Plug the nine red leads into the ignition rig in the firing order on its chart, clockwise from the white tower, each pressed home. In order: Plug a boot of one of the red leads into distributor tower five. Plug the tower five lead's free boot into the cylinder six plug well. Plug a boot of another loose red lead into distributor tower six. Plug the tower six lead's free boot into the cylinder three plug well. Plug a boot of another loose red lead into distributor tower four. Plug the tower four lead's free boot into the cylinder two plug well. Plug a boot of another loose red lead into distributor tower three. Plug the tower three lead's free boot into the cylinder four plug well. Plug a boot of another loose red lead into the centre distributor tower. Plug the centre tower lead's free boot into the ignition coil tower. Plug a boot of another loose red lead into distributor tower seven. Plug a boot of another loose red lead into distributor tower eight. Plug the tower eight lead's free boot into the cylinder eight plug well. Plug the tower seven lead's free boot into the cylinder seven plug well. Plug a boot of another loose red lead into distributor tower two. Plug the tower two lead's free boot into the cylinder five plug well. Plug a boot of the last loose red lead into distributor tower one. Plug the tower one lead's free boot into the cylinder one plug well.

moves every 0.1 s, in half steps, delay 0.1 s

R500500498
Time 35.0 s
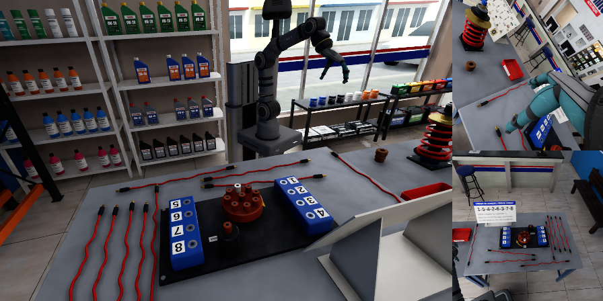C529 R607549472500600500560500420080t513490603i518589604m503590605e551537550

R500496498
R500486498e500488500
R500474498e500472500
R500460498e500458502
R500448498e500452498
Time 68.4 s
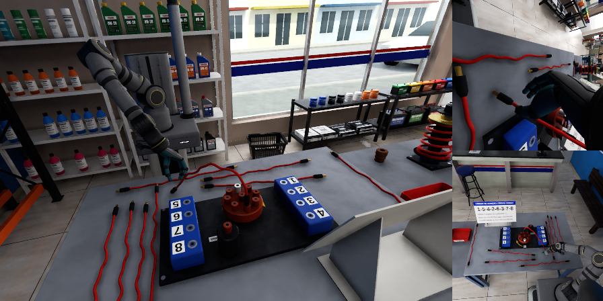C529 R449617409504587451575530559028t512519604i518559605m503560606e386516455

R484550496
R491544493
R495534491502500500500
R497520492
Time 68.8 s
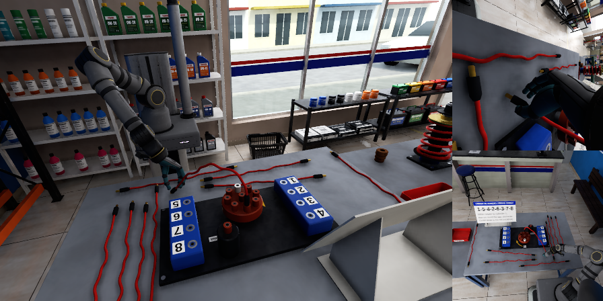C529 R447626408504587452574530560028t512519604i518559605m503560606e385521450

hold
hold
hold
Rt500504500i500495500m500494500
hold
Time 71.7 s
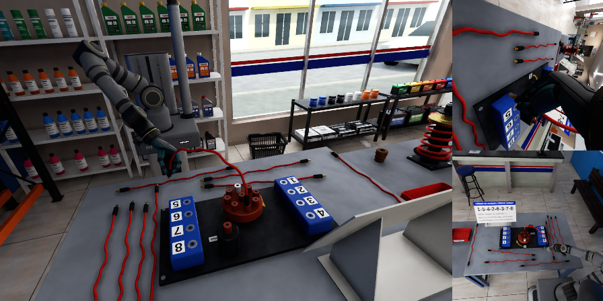C529 R449603400510570430591522536010t513526604i516548605m503548605e375516465

R530490425473522475500
R537498420473522475500
R543504416473520475500t501521492e501564432
R549510417475520475500e510574425
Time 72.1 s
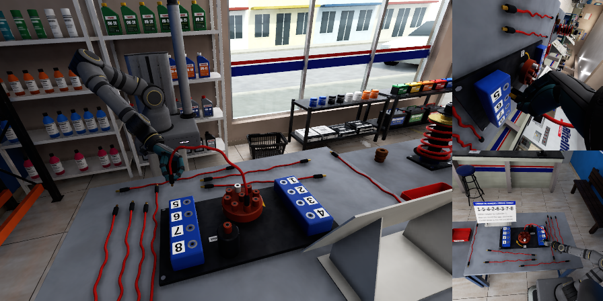C529 R455601385510556417597512520010t513526604i516548605m503548605e374523458

R557518424478518480500e522576424
R559526434482514484500e536572427
R548536449487508491500
R530538461492504495500
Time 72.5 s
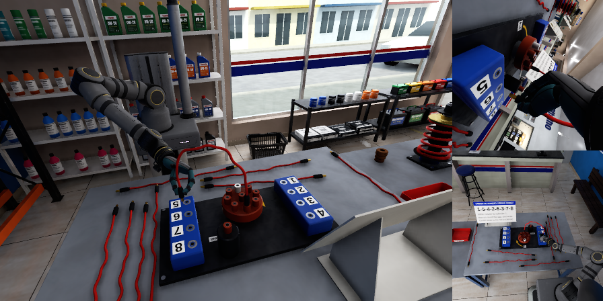C529 R465604371507543410600501508010t512526604i516548605m503548605e378536444

R512528479496502498500
hold
hold
hold
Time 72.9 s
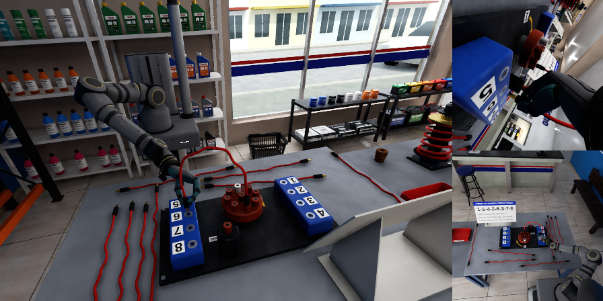C529 R467608368506541409600500507010t512526604i516549605m503548605e381543439

hold
hold
Rt500520492m501492496
hold
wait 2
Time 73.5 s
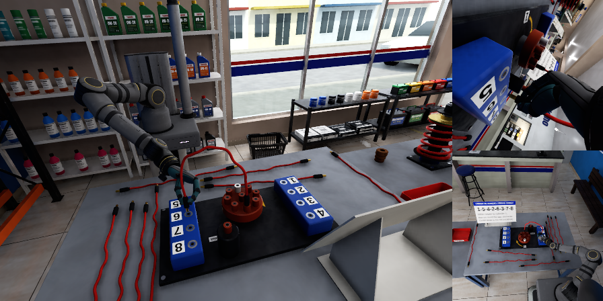C529 R467608368506541409600500507010t511526604i516548605m503548605e381543439

hold
hold
R500500498
R500502498506500501500
R502506498516502500500
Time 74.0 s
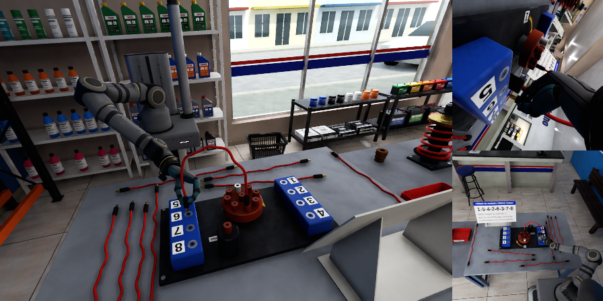C529 R467608368506541409600500507010t511526604i516548605m503548605e381543439

R502512498520504498500
R502518498518502498500
R500518498
R498510500506500501500
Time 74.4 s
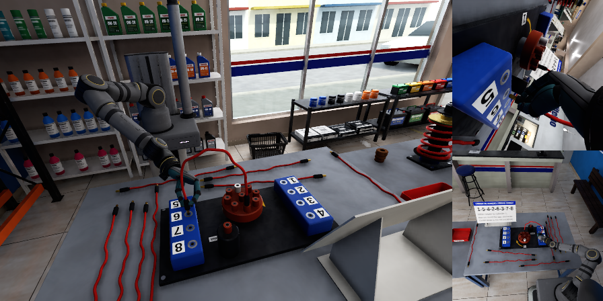C529 R468611368506550413600498505010t511526604i516548605m503548605e383542438

R500504500
hold
hold
hold
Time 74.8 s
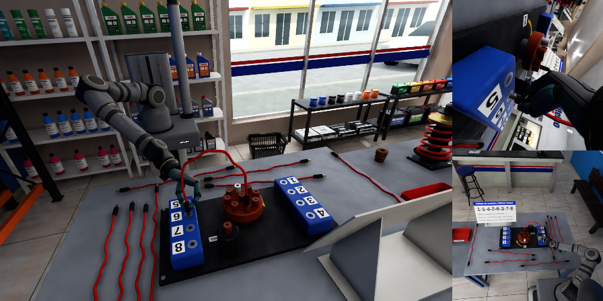C529 R468612367505552415600499505010t511526604i516548605m503548605e383542438

R498504500
R498508498498500496500t503525490i501485493m501490495
R496510498499500488500t503527489
R496512498502500480500
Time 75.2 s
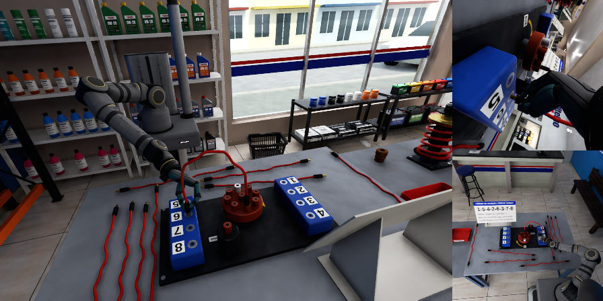C529 R468613367506551414600497506009t511526604i519547605m503548605e383543438

R494514497503500474500i497488495m501489495
R492516495503500474500t505527488i496490495m502488494
R492516495500500480500
R495518493499502488500t508526489i497489495
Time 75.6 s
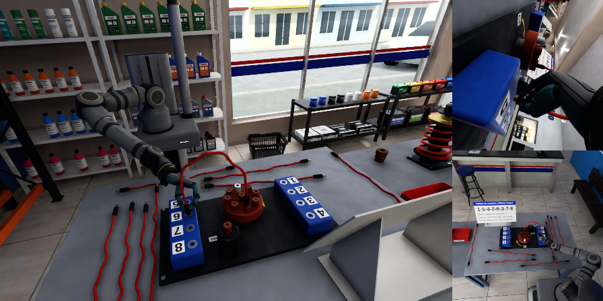C529 R467615368514551415598482506008t508527604i519546604m503550606e375556440

R497520494501502494500
R496520496i499486494m499485493
R496518498
R498516500t511524490m500485492e493518505
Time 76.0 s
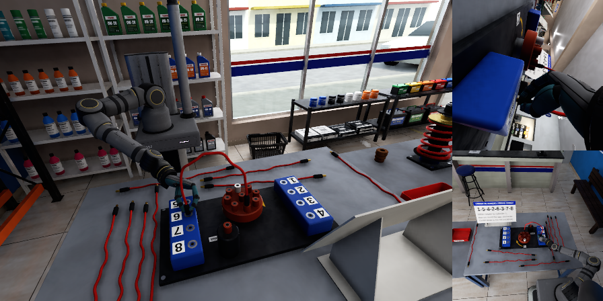C529 R467616368516550415597478505008t506528603i519547604m502551606e373562441

R502512498502500504500e502504498
R502512498501500510500t513525490i496489495
R504512496500500514500t509525490i496487494m504489495
R503510494500500516500
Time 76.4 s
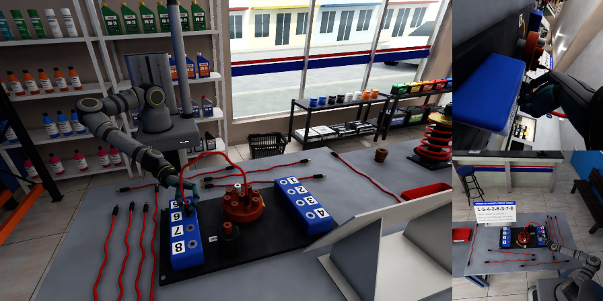C529 R467617368514550415598482505008t506527603i519546604m500550606e373562441

R503506494501500512500
hold
hold
hold
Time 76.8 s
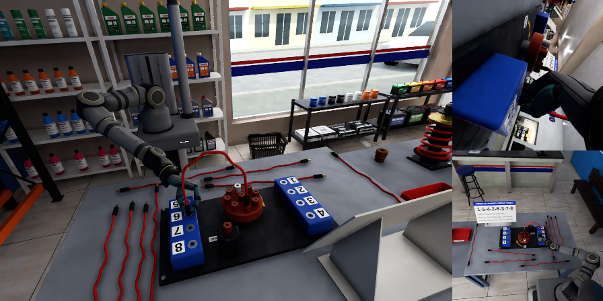C529 R467617368511551415599488505008t505527603i517546604m502550606e377555439

R501502494501500510500
R503500494500500520500t508520493i500489495m501491496
R503498494500500520500t503507499i500496499m500497499
Rt499500500i500501500m500501500
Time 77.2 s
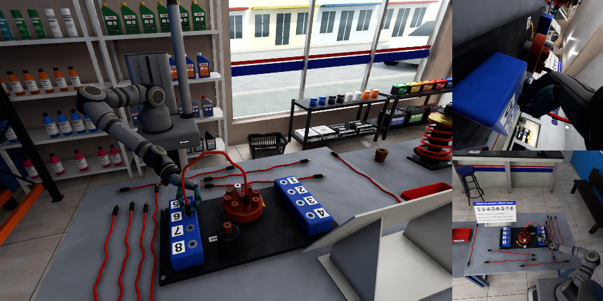C529 R467617368507552415600495506009t506526604i517546604m503550606e380551438

R501494494t499500499m500502500
R501490494t507505500i501502501m501499499
R501488494t508505500m501497499
Rt505512498i500495498m501495498
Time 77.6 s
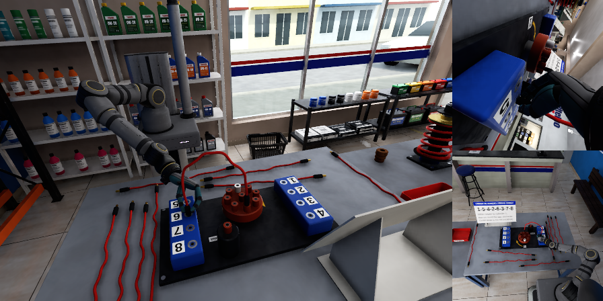C529 R468616368506552415600498505013t509525604i517549605m503550606e382546437

R498498498499500492500t502521493i499487495m501493497
R496504498500500482500t501527489i499484492m501491496
R494508497501500476500t501529488i499483492m500490496
R492512495501500476500t501525490i500485493m500491496
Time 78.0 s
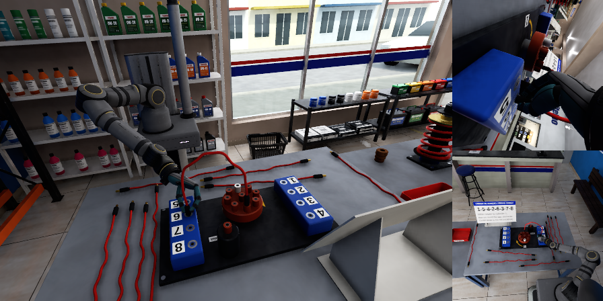C529 R467616367509552415599491505009t510526604i517548605m504549605e380549438

R494512497502500484500t503527488i499484492m500490495
R494512499501500492500
R496512500i496485493m501488494
R498510500502500502500m501487494
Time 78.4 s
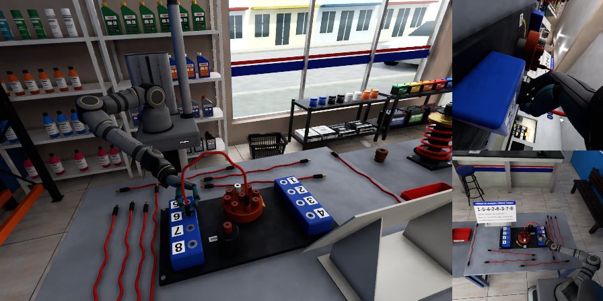C529 R467616368514550415598482506008t507528604i521547604m503551606e374560440

R502508500501500506500
R502506498501500508500
R502504496499500512500
R501502494501502512500
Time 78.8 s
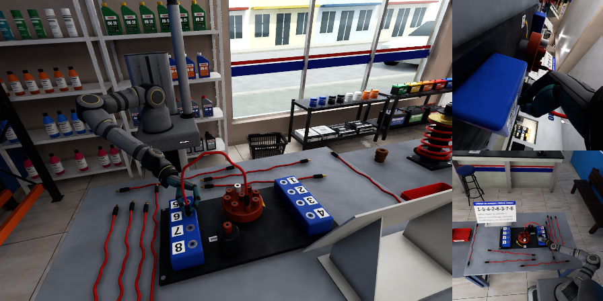C529 R467617368513551415599485506009t505527603i514548604m504550606e375558440

R501502494499500510500
hold
R498502496500500502500
hold
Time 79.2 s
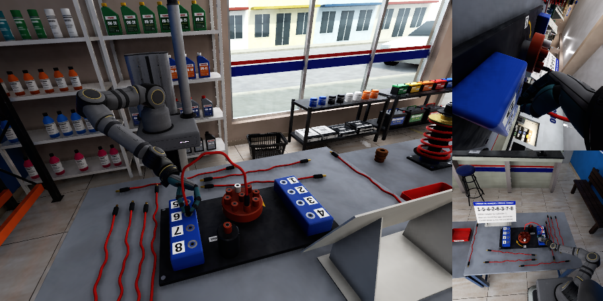C529 R467617368510551415599490506009t506527604i514547604m504549605e378553438

hold
R500502496499500510500
R502498496500500518500t506521492i502487494m500492496
R502498496498500516500t502507498i501496499m500497499
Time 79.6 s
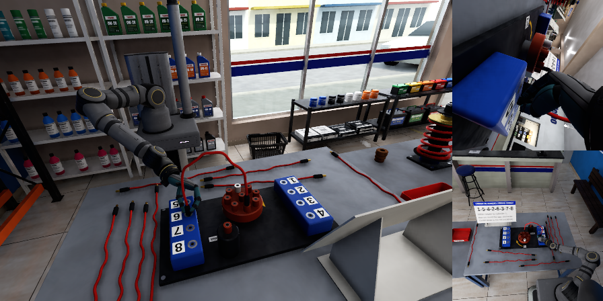C529 R467617368509551415600493506009t506527604i514547604m504549605e379552438

Rt499500500i500501500m500501500
Rt499500499i499502500m500502500
R498500496500502502500t499500499i499503500m500503500
Rt499499499m500503500
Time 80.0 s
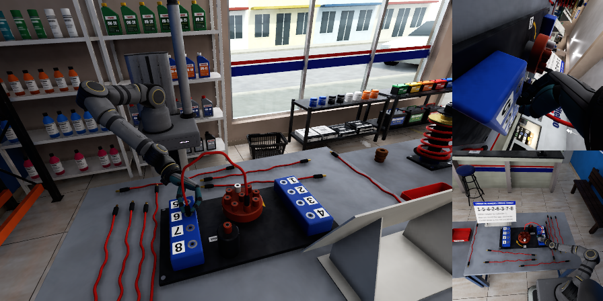C529 R468617368506551414600498506013t506524604i514549604m504550605e382546437

Rt500496500i499506500m500507500
Rt504493501i501511501m500508500
Rt505496501i501508501
Rt505498501i503505501
